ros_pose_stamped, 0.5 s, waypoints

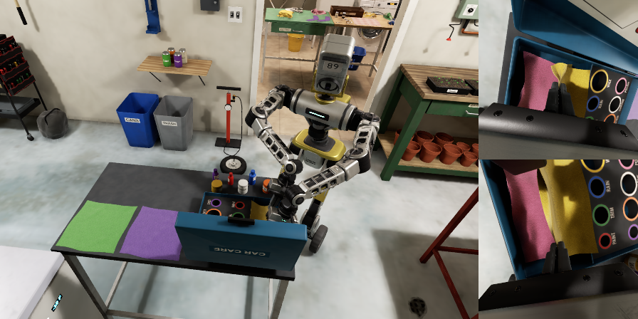R 541 28 68, 40 -15 -90, 45 -83 34, 2. L 675 103 67, 40 -14 -90, 46 -83 33, 3. Base. Camera 1320 354 1040, -64 -41 -65, -57 82 4
right_pose: {position: {x: 0.5408, y: 0.0281, z: 0.0680}, orientation: {x: 0.939, y: 0.267, z: 0.178, w: 0.128}}
right_gripper: {position: 0.0023}
left_pose: {position: {x: 0.6754, y: 0.1034, z: 0.0673}, orientation: {x: 0.939, y: 0.267, z: 0.179, w: 0.126}}
left_gripper: {position: 0.0028}
base: {forward: 0.0000, left: 0.0000, turn_left: 0.000}

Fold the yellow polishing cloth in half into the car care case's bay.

right_pose: {position: {x: 0.5271, y: 0.0551, z: 0.0440}, orientation: {x: 0.947, y: 0.262, z: 0.151, w: 0.112}}
right_gripper: {position: 0.0041}
left_pose: {position: {x: 0.6616, y: 0.1304, z: 0.0453}, orientation: {x: 0.947, y: 0.262, z: 0.153, w: 0.109}}
left_gripper: {position: 0.0000}
base: {forward: -0.0008, left: 0.0000, turn_left: -0.001}
